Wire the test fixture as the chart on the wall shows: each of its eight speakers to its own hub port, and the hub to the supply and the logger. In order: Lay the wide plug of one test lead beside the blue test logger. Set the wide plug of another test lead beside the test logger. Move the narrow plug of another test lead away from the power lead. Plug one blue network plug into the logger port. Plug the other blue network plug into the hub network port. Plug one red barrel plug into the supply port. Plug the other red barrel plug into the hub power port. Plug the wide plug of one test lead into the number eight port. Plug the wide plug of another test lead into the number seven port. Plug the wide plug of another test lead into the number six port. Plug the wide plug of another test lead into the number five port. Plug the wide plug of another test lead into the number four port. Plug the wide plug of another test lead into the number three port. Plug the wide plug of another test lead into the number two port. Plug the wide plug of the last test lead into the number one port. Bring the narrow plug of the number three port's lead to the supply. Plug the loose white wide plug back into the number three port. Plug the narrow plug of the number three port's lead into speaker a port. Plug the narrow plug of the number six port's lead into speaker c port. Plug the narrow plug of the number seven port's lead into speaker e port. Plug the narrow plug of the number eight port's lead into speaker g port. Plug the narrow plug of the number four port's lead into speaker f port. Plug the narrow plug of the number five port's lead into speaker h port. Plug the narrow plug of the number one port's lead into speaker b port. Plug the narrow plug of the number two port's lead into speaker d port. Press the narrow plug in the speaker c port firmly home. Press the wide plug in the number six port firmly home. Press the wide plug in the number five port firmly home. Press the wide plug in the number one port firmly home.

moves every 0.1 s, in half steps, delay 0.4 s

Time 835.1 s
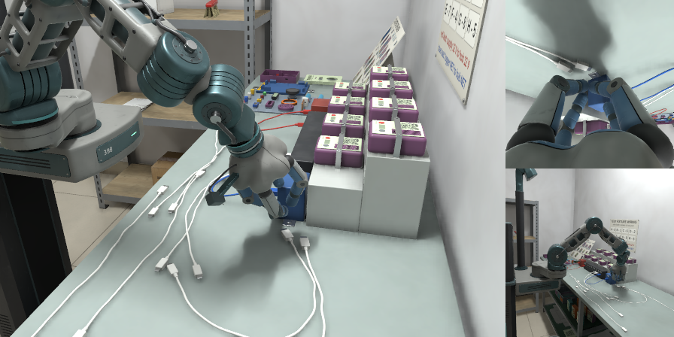C526 R514602425536586536494464593047t500485658i511500658m500551658r483500658e438504422

Rr506500500
Rt500503499i496500498m500496499r503500498
Rt500506497i491500495m500490498r507500495
Rt500509496i487500493m500485497r511500493
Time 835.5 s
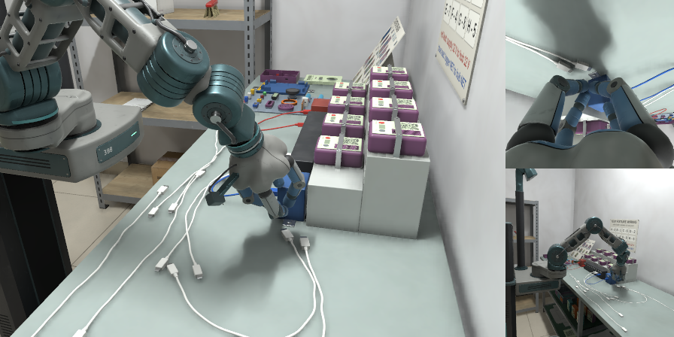C526 R514602425536586536494464593047t500485658i511500658m500551658r489500658e438504422

Rt500503499i496500498m500494499r503500498
Ri497500499m500497500
Ri496500499r503500498
Rt500503500i498500501m500499501r502500501
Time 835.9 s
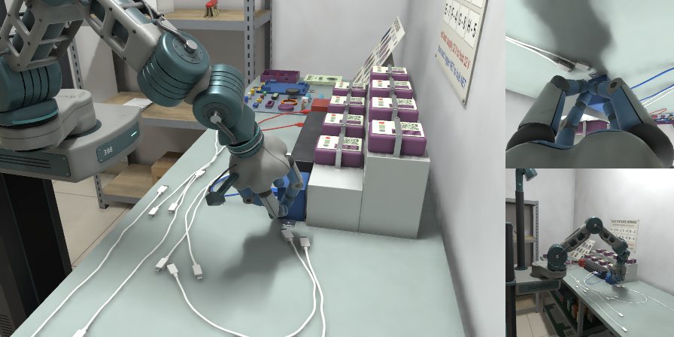C526 R514602425536586536494464593045t500486657i509500657m500550657r492500657e438504422

Rt500504500i497500501m500497501r503500501
Rt500505500i497500500m500496501r503500500
Rt500507499m500496500
Rt500508499m500495500
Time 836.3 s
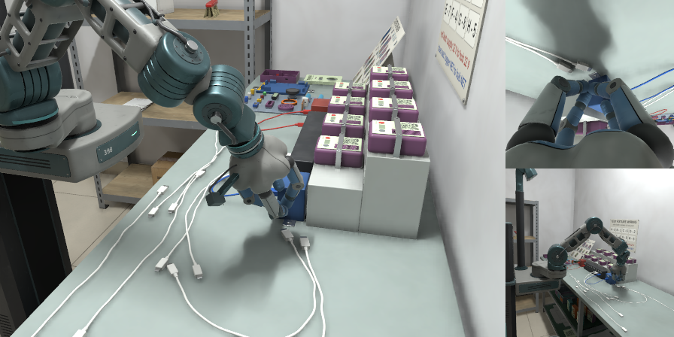C526 R514602425536586535495464593038t500486657i509500657m500543657r492500657e438504422

Rm500495500
Rm500495500
Rt500506497m500495500
Rm500495500
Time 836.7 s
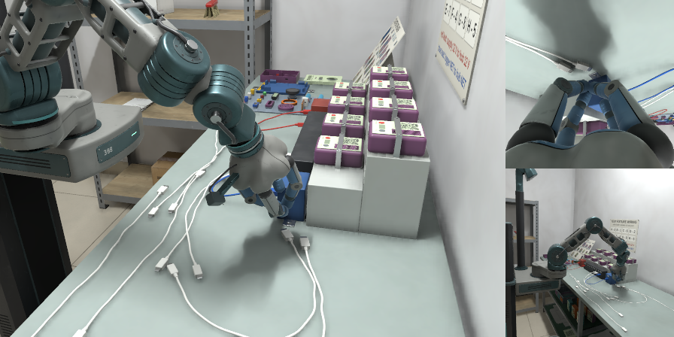C526 R514602425536586535495464593034t500487659i509500659m500540658r492500659e438504422

Rm500495500r503500498
Rm500495500
R503506499m500495500
R506512496i497500498m500495500
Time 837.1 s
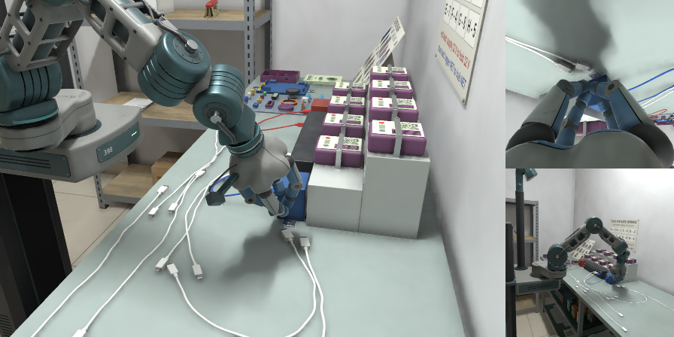C526 R514602425536586535495464593026t500488660i509500659m500533657r491500659e438504422

R512522495t500505497m500495500r502500499
R515530492m500495500
R514532494m500495500
R512530495m500495500
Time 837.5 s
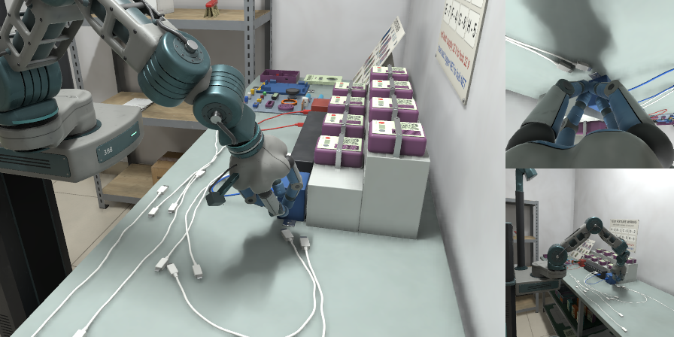C526 R514603425536586535495464593020t500488660i509500659m500527657r491500659e439505421

R506522496t500505498m500495500
R501518498i498500499m500495500
R496514498498504499500m500495500e496508500
R491512500500508500500m500495500
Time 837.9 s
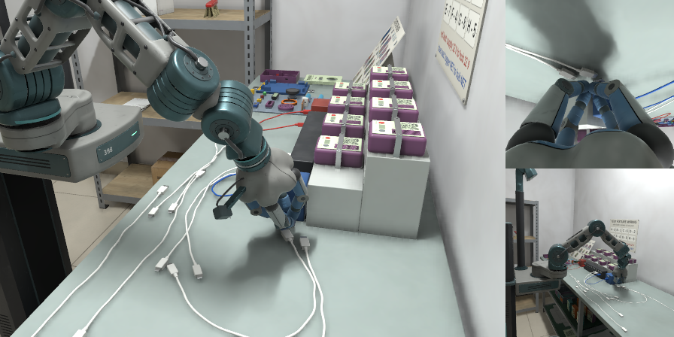C526 R517608424536586536494464593015t500488660i509500659m500522657r491500659e442508420

R480512499500518500500m500495500
R470512498501526503500t500501499m500494500r502500499
R461512498501534503500t500501499m500493500r501500499
R458512499501536503500t500500499m500492499
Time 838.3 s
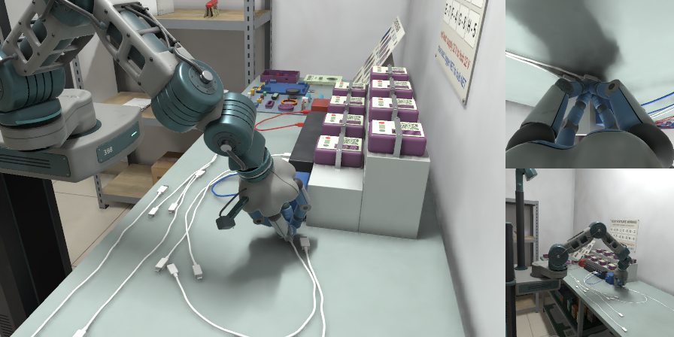C526 R517612423537586534496465593008t500489659i509500659m500516658r491500659e442511419

R464502500500536500500t500503497i497500497m500494497r503500497
R462498499500536500500t500505497i494500496m500492495r506500496
R468496497499532502500t500505497
R476492499499526502500
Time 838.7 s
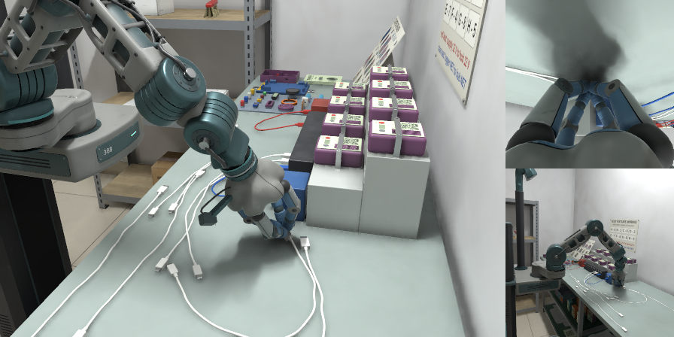C526 R512613422542586528512464593007t500487659i510500659m500513659r490500659e438507421

R485488499m500493496
R491484500i495500497
R498484499501490503500
R500486500501480503500
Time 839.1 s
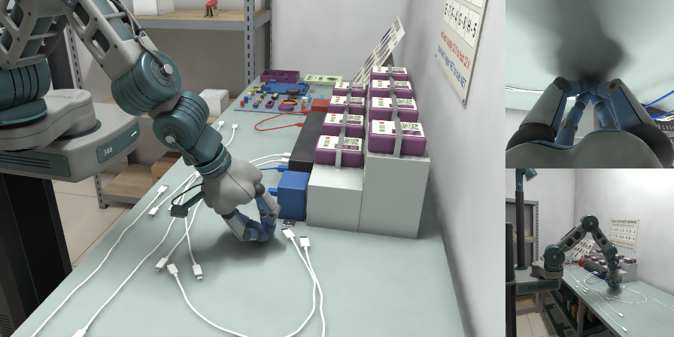C526 R504613422548586515537465586006t500487658i509500658m500512659r491500658e431500427

R501488498499470502500
R501490498499464502500t500501500i499500500m500495499r501500500
R501490498499464502500t500503500m500494499
R501490498498464504500
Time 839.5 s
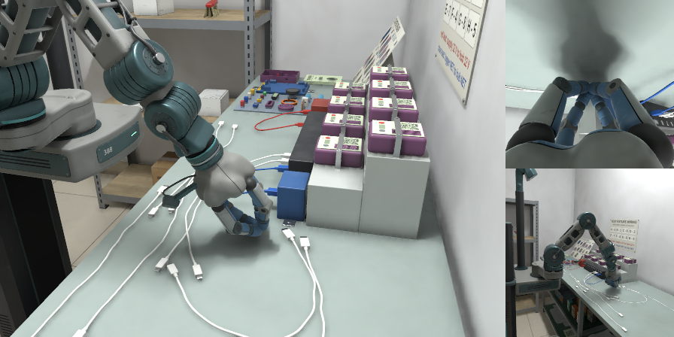C526 R503610422548587514538465585006t500487658i509500657m500512659r491500658e429498427

R501490498498462504500t500504499
R501492498499462502500t500503497i496500497m500491495r504500497
R503492499499462502500i495500497m500490495
R500490500499462502500t500503497i495500497m500491495r505500497
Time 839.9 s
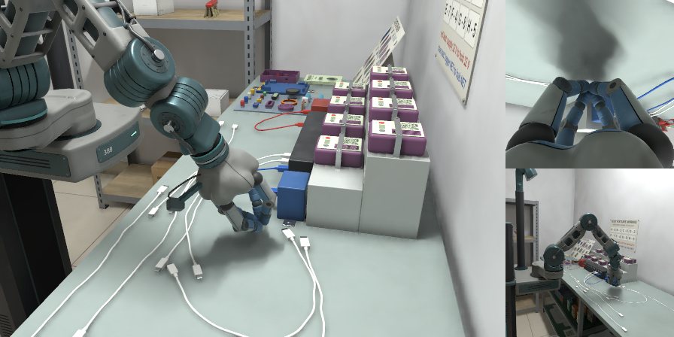C526 R503607422541588526514466593006t500487659i510500658m500512660r490500658e430501423

R502490501499462502500r504500497
R501490498497464501500i496500497
R503490499497464501500
R500492500496462503500
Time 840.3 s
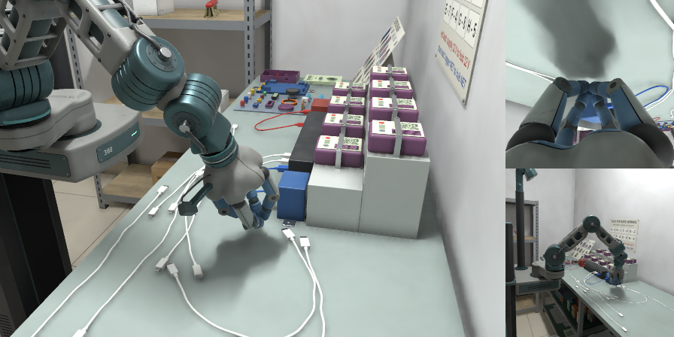C526 R503605422531589535488467594005t500487658i510500658m500511659r490500657e433504420

R500492500496464503500i496500498m500492496
R502492501499468502500e517520493
R502494501500476500500
R500496500500482500500
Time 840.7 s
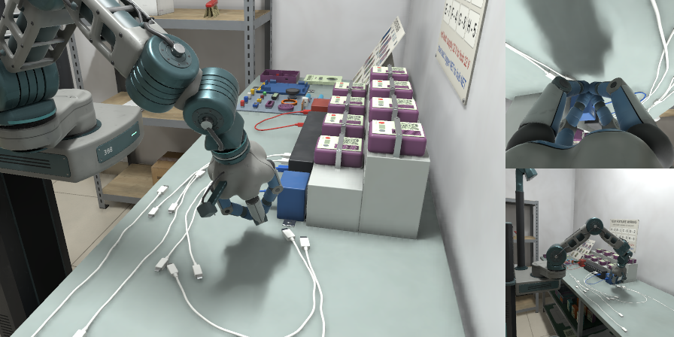C526 R502603422521589540466469589005t500487657i510500657m500511659r490500657e436506419

R500498500r503500498
hold
Ri497500498
Rt500504499m500493496
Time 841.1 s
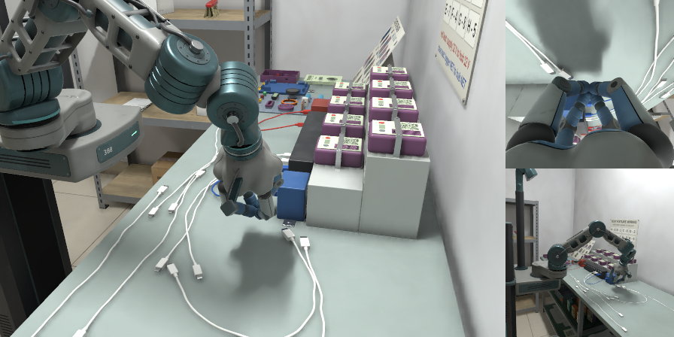C526 R502602422510590542445470578005t500487657i510500657m500511659r490500657e441509417

hold
Rt500500499i501500499m500497497r499500499
Rt500492500i510500501m500507499r490500501
Rt500487500i516500501m500513499r483500501
Ri514500501m500513500
Rr492500500
Ri503500500m500503500
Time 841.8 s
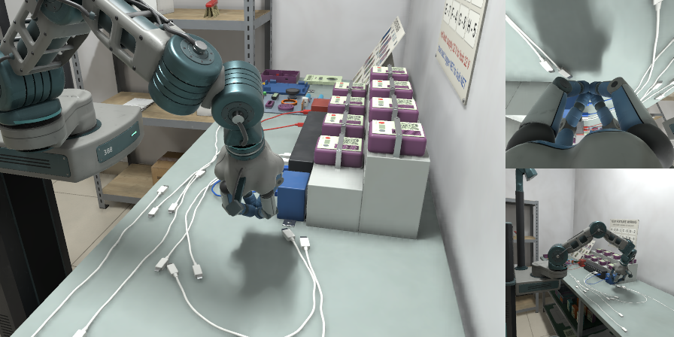C526 R502601422509590542444469577005t500487658i511500657m500512659r489500656e441510417

Rr501500500
Ri499500500r501500500
Rt500501500
hold
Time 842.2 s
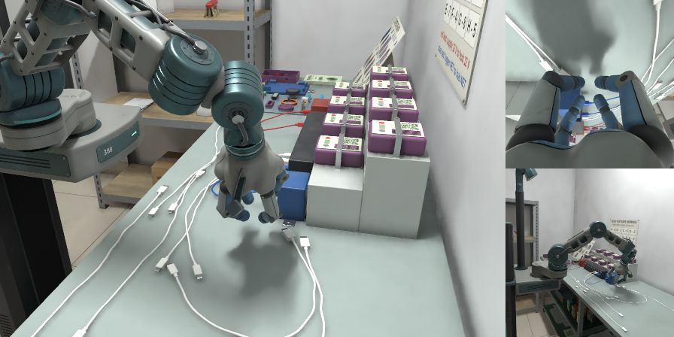C526 R502601422509590542444469577031t500475658i525500658m500525658r475500657e441510417

Ri499500500r501500500
hold
Rt500505500i495500500m500495500r504500500
R504500497500504500500i495500500m500494500r504500500
R510500494500510500500t500505500i495500500m500494500r504500500
R517502489500522500500t500505500i495500500m500494500r505500500
R524504483503530499500t500505500i495500500m500494500
R528504481503536499500t500505500i495500500m500494500r505500500
R531504480501538498500t500506500i495500500m500494500r505500500
R529502479501540498500t500506500i495500500m500494500r505500500
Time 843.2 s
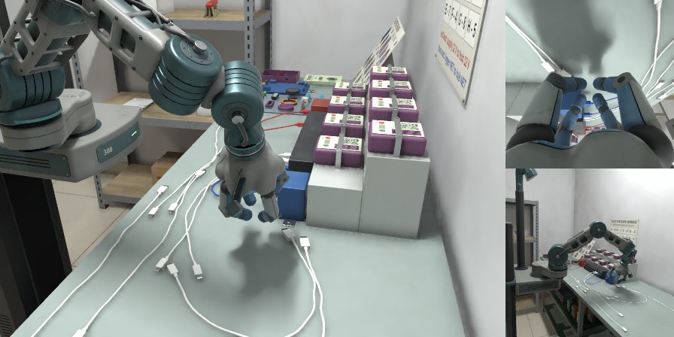C526 R504602421511590542448469580019t500481658i520500658m500519658r479500657e441510417

R530502477503540499500t500506500i495500500m500494500r505500500
R530504477503538499500t500506499i494500499m500494499r505500500
R531504480501538498500t500505499i493500499m500495499r506500500
R530504481502540496500i493500499r507500500
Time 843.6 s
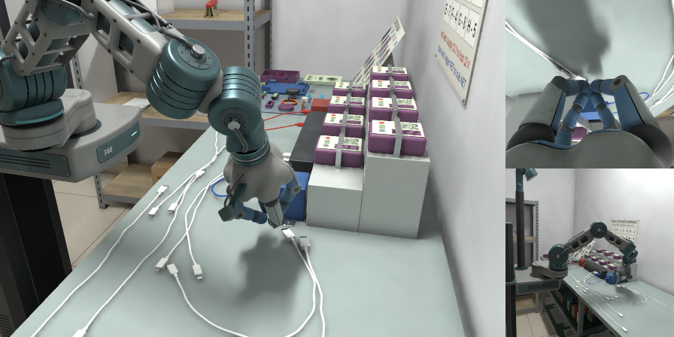C526 R510602417522589539470468590005t500488658i514500658m500512658r485500657e441509416

R531504480502540496500t500503498i495500498m500496498r506500498
R532504478499538497500t500507496i491500495m500490495r508500495
R532502481499538497500i491500495m500491495r508500495
R529502483501538498500t500507497m500491496
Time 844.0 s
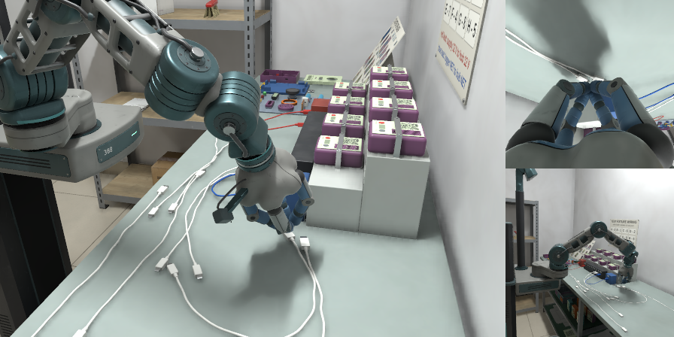C526 R517603412533589532497467594000t500491659i512500659m500510659r487500659e442509416

R527504482501534498500m500491496r508500496
R521504486499526497500t500506497
R513502491499518497500i492500496
R506500496501510498500m500492496
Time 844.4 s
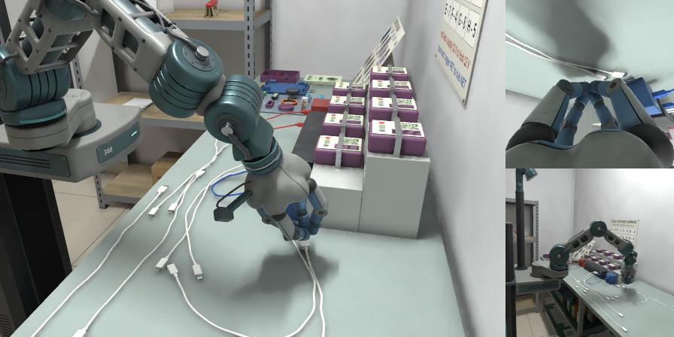C526 R524604407543588522524466591000t500491658i512500659m500509659r488500659e443508418

R504498497500504500500
Rt500505497r507500496
hold
R500502500
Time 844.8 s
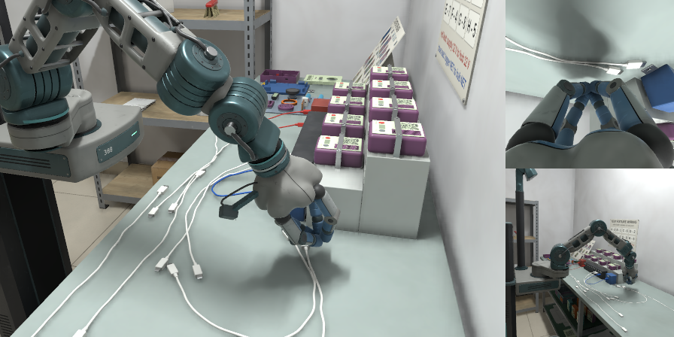C526 R528605404547587515538465586000t500491659i512500659m500509659r488500659e444507420

R500508500i493500496
R500516500
R499528502
R499536502
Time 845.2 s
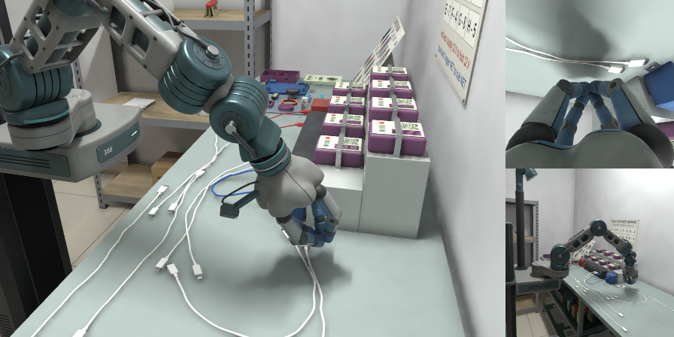C526 R528604404547587514539465585000t500491658i512500659m500509659r488500659e445507420

R500534500
R500526500m500493495
R497516501t500504497i493500496
R495510502m500493496r506500497
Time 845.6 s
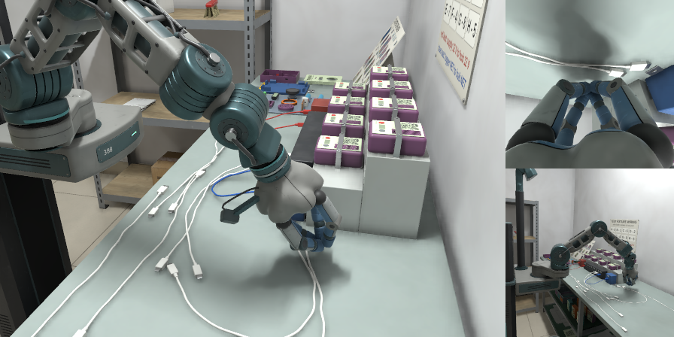C526 R528608404547587514539465585000t500491658i512500659m500509659r487500658e446509419

R487506503
R478504504t500515492i479500487m500478487r521500487
R470504507t500526483i464500472m500462471r536500472
R464504509t500532476i455500460m500454458r545500460
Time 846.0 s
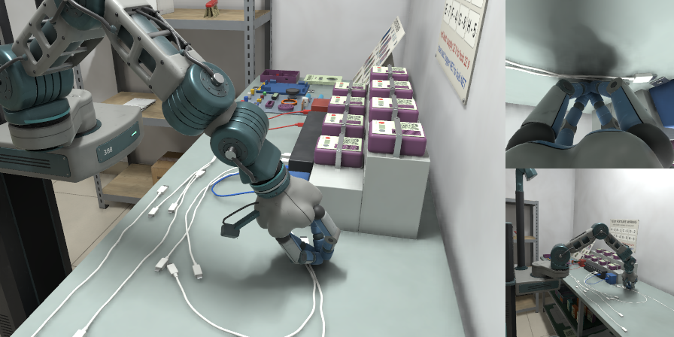C526 R528614404547587514539465585000t500491658i512500658m500509658r488500658e447512418

R464502509i456500461m500455459r544500461e471490503
R461502509i456500461
R461502509t500531477
R464502509
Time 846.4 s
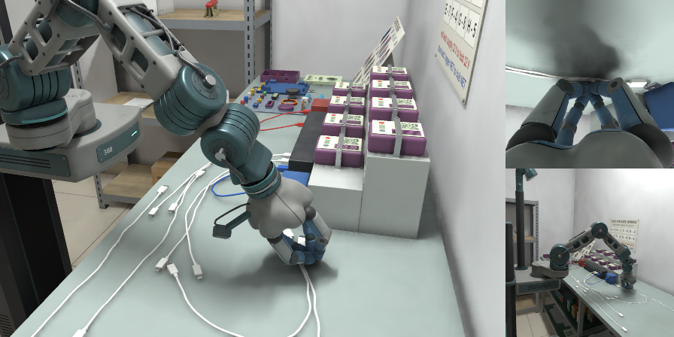C526 R523614405548587514539465585000t500493657i510500657m500507658r489500657e444509419

R466502510t500532477i455500461m500455459r544500462
R467502508
R474498507
R484494505t500532476r544500461
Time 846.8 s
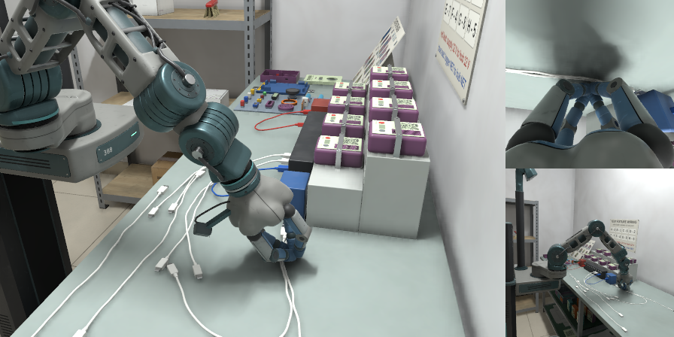C526 R516614407548587514539465585000t500493657i510500657m500507658r490500657e439508419

R496484503500498500500
R505474503500494500500
R508472506499486502500
R510476512498476504500
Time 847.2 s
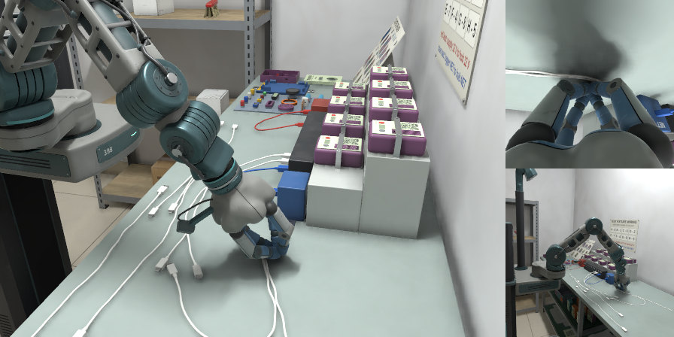C526 R509614409548587514539465585000t500493657i510500658m500507658r490500657e435505420

R509480518498468504500
R507482522498464504500t500527480i460500467m500460466r539500468
R506482523498462504500t500522485i467500475m500467474r532500476
R507484526498462504500t500516490i475500484m500475483r524500484
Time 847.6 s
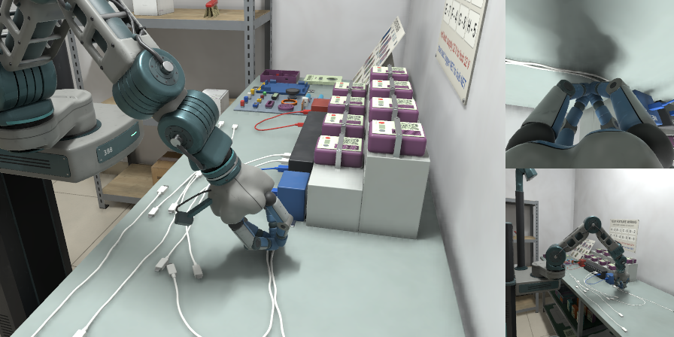C526 R510610410547587516535465587000t500493657i510500658m500507658r490500657e434503421

R507484526498462504500t500510494i484500490m500484490r515500491
R505484525497462505500t500504497i493500496m500493495r506500496
R506484523498462504500t500503498i495500497m500495497r504500497
R505486521498466504500t500503498
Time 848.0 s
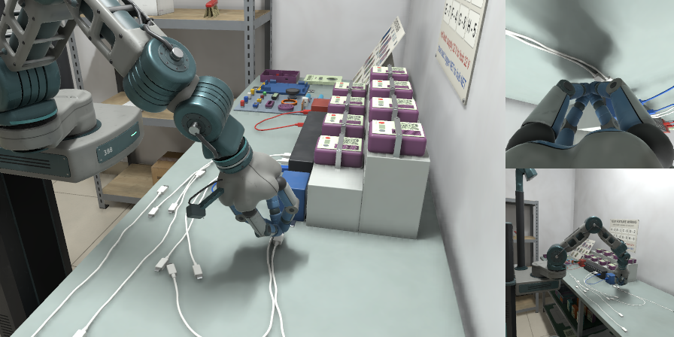C526 R511606414539589525513468594000t500493657i510500658m500507658r489500658e436504420

R503490517498474504500
R503492513499482502500i494500497
R502496505498490499500
hold
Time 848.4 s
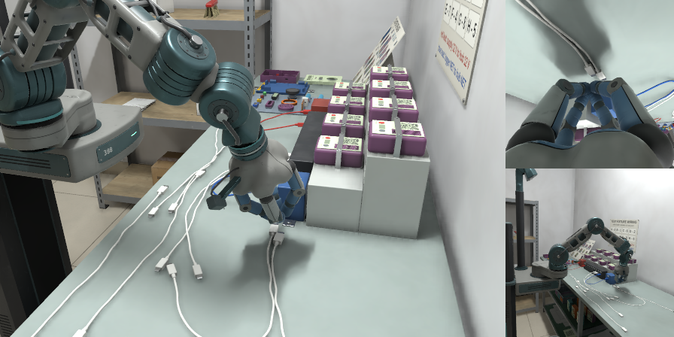C526 R512602420528590533487469594000t500491658i512500658m500509658r487500658e440505421

R501500503500500500500
Rm500495497
R500500500t500503498i495500497
Rt500499499i499500498m500500498r501500498
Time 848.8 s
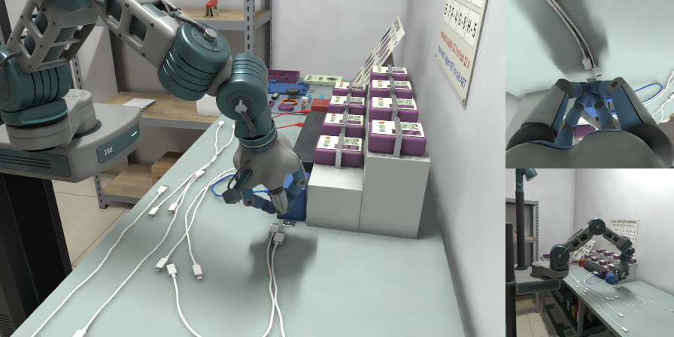C526 R513601422522591535473471592000t500491657i513500658m500509658r487500658e443506421

Rt500489500i508500499m500510499r492500499
Rt500483500i514500500m500517500r486500500
Ri513500500
Ri508500500m500509500
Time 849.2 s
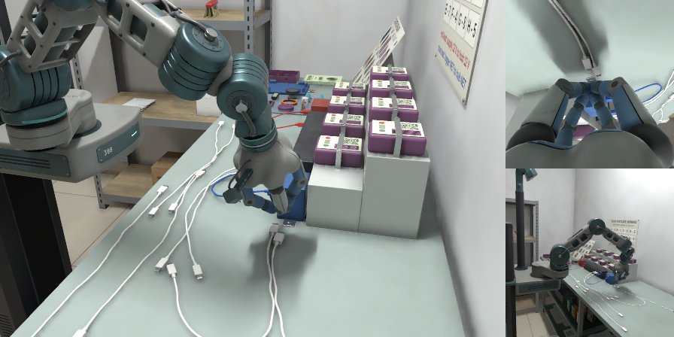C526 R513600423522591535474471592000t500490657i513500658m500510658r487500657e443506421

Rt500498500i502500500m500503500r498500500
hold
Rt500501500i499500500m500499500r501500500
hold
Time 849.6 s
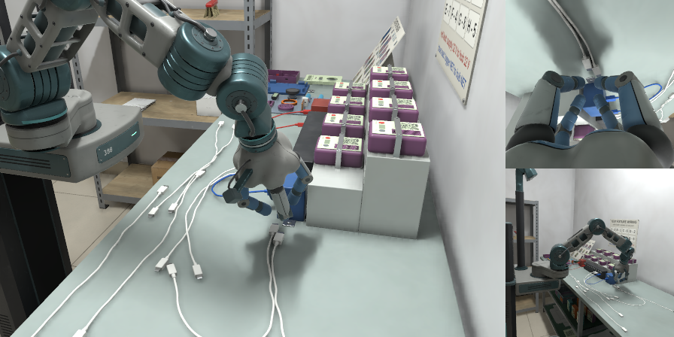C526 R513600423522591535474471592032t500474657i526500657m500525658r474500657e443506421

Ri499500500r501500500
Rt500503500i496500500m500496500r504500500
R496502495503496499500t500504500i496500500m500495500r504500500
R492504489504490497500t500504500i495500500m500495500r505500500
R485508481506482496500t500504500i495500500m500495500r505500500
R477512475512474495500t500504500i495500500m500495500r505500500
R474514471513470496500t500504500i495500500m500495500r505500500
R474514471513470496500t500504500i495500500m500495500r505500500
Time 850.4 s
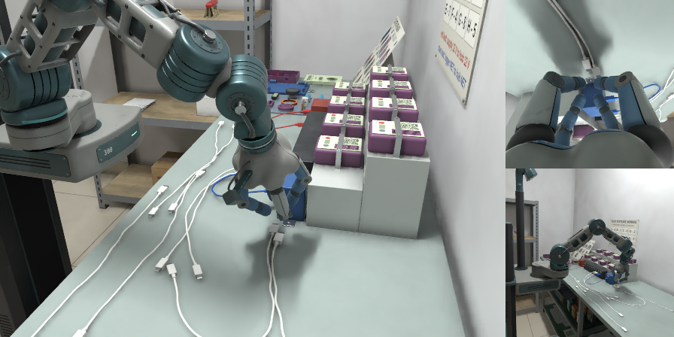C526 R512601422521590537470470591024t500478657i522500657m500521658r478500657e443507420

R480510478511476497500t500504500i495500500m500495500r505500500
R485506486508484497500t500504500i495500500m500495500r505500500
R492504494t500505500i495500500m500495500r505500500
Rt500505500i495500500m500494500r505500500
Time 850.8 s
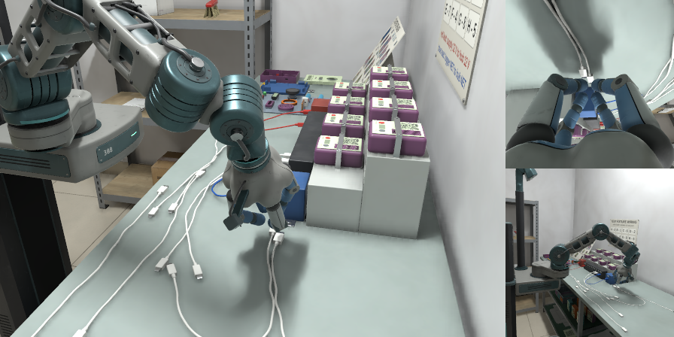C526 R507603417516587547454464581014t500483657i517500658m500516658r483500657e444512413

R500500500500500500500t500505500i494500499m500494499r506500499
Rt500506500i494500499r507500499
Rt500503498i494500497m500494497r505500497
R503504499t500506497i491500496m500490496r509500496
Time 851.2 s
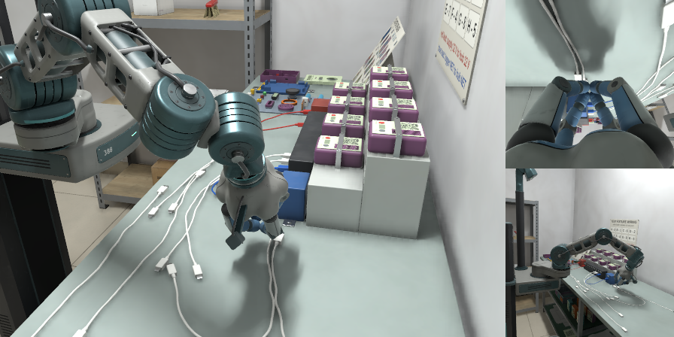C526 R504604414513584553446462575004t500488658i512500658m500511659r488500658e445518408

R505512498i490500495m500489495r510500495
R510522498
R514530498r509500496
R515532497t500506497
R513530497i491500496m500491495
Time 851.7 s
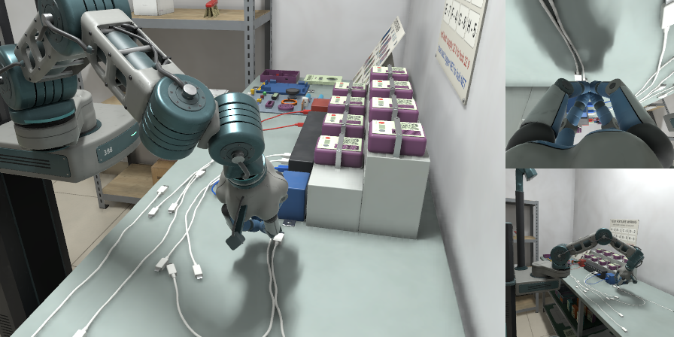C526 R505605414513584553446462575002t500489658i511500659m500510659r489500659e446519407

R505522498
R503516499r508500496
R497514501t500505498i492500496
R492512503500502500500t500506497i490500495m500489495r510500495
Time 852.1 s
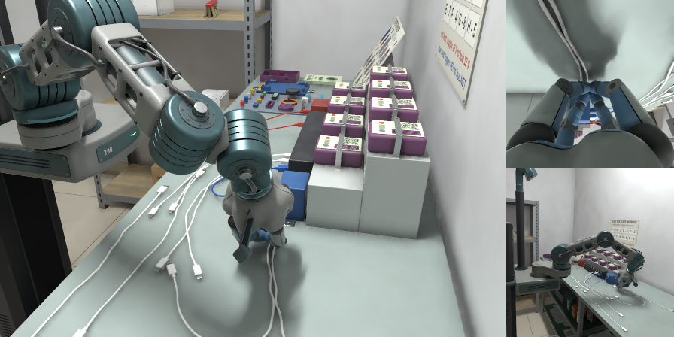C526 R507611414513584553446461575002t500489659i511500659m500510659r489500659e449524406

R484510505500508500500t500509495i486500492m500484492r514500492
R473510509499512502500t500510494i484500491m500482490r517500490
R464510513499514502500t500510495r517500491
R461510514501514503500
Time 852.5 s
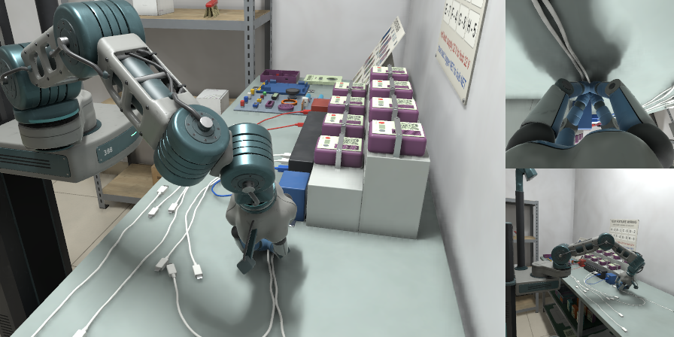C526 R508614414513584553446462575002t500490658i510500659m500510659r489500659e449525406

R460510513501514503500e461482507
R460510513501514503500
R462506512501514503500t500510495
R471502512501512503500
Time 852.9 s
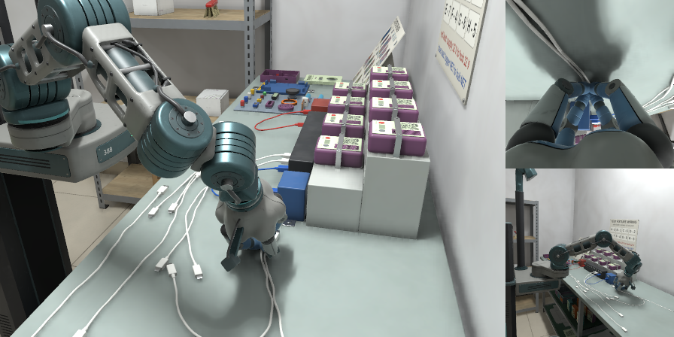C526 R504614415518584551451463579001t500490658i509500658m500510659r490500659e444521407

R482490509
R490474506
R496456503
R498448499
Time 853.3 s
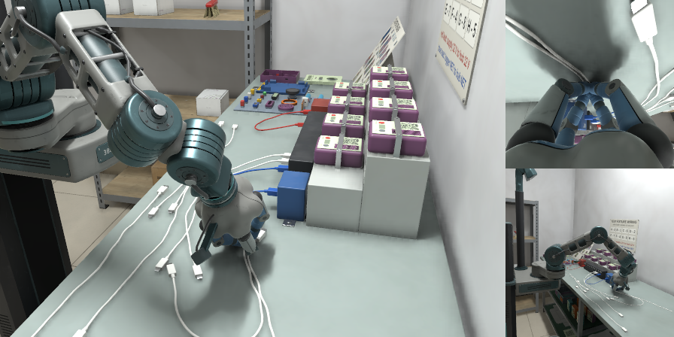C526 R496614417523584549460463584001t500490658i509500658m500510659r490500659e435515410

R498454499
R500468500
R502482501
hold
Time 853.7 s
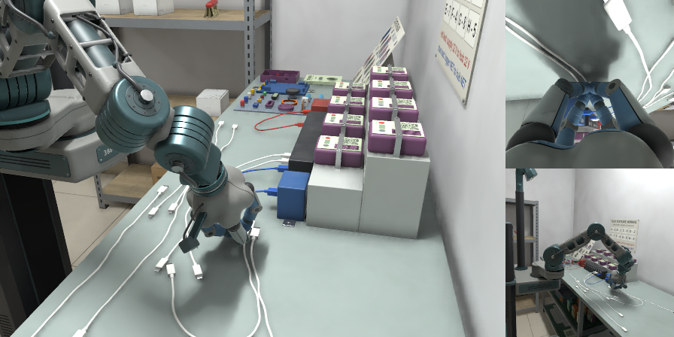C526 R494608418523584548462462584001t500490658i510500659m500510659r490500659e431510412

R500500500t500506497i491500496m500490495r509500495
Rt500505498i492500496m500491496r508500496
Rt500505498i492500496r508500496
R506498505500502500500t500501498i497500497m500496496r503500497
